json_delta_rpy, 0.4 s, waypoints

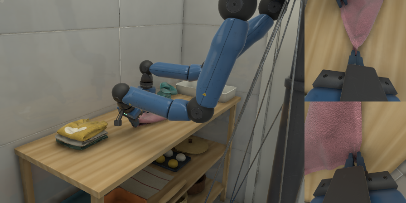R 594 -26 18, -2 3 -100, 83 56 0, 13. L 511 169 27, 14 -58 -80, -98 0 -17, 3. Base. Camera -243 1119 526, 54 -78 -31, -82 -58 2

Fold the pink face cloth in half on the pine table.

{"right": {"position": {"x": -5.3, "y": -3.5, "z": -4.1}, "grip": 0.07}, "left": {"position": {"x": 0.4, "y": 0.0, "z": -0.3}, "grip": 0.04}, "base": {"forward": 0.0, "left": 0.1, "turn_left": 0.0}}
